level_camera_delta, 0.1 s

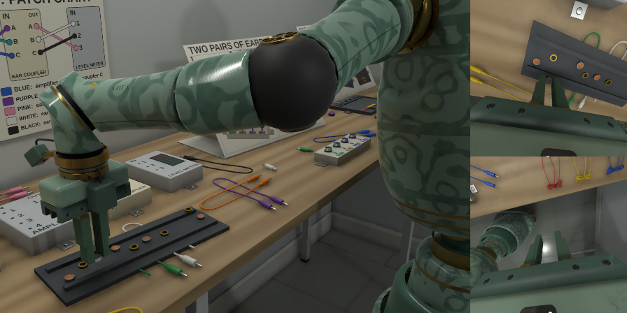R 604 212 1282, -1 100 0, 62 1 78, 25. L -202 354 567, 1 100 -1, 63 0 78, 14. Base. Camera 405, 0 35 94, 100 0 0

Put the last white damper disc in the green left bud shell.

R500500500 L512469522500502500499 B500500500
